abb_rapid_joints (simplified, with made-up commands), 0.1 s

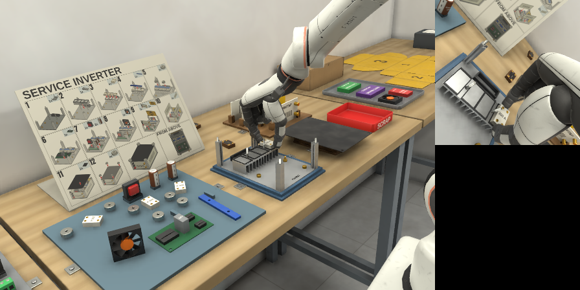R joints 28 6 120 23 21 -60, 576 -229 56, 1 -19 -98, 100 -1 1, 21, tips 21 35 177, 22 90 179, 10 64 89, -14 60 80, -31 59 72. Torso joints 445. Base. Camera 9 607 512, 60 -68 -42, -77 -63 -7
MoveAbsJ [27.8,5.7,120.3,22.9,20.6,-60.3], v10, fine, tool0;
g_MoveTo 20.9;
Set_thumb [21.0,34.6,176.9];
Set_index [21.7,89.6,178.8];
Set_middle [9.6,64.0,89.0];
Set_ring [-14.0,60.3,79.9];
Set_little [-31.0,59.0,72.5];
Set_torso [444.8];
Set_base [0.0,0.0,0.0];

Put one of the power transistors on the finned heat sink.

MoveAbsJ [27.8,5.7,120.4,23.1,20.5,-60.4], v10, fine, tool0;
g_MoveTo 24.2;
Set_thumb [21.1,31.9,177.0];
Set_index [21.7,91.1,178.7];
Set_middle [9.5,63.4,89.3];
Set_ring [-14.1,60.0,80.1];
Set_little [-30.2,58.9,72.8];
Set_base [-0.1,-0.1,0.0];
